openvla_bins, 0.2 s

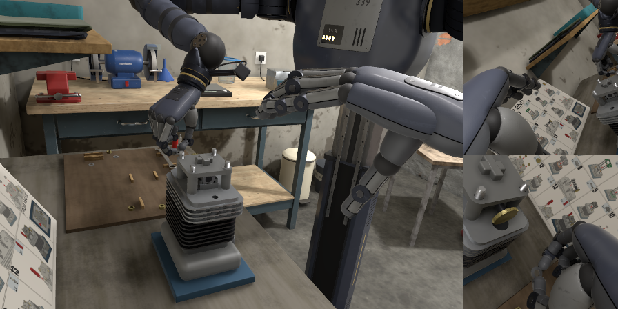R -111 0 705, -8 93 36, -57 26 -78, 3, tips 18 33 106, 19 58 108, 7 44 68, -10 42 60, -22 41 54. L 81 0 343, -57 53 63, 55 81 -18, 96, tips 15 12 123, 21 -106 124, 4 -107 125, -13 -107 121, -28 -103 103. Base. Camera 1286, 7 -93 -36

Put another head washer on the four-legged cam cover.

132 118 101 129 121 125 0 128 128 128 128 128 128 128 128 128 128 128 128 128 127 129 128 128 128 128 128 128 255 128 128 128 128 128 128 128 128 128 128 128 128 128 128 128 128 128 128
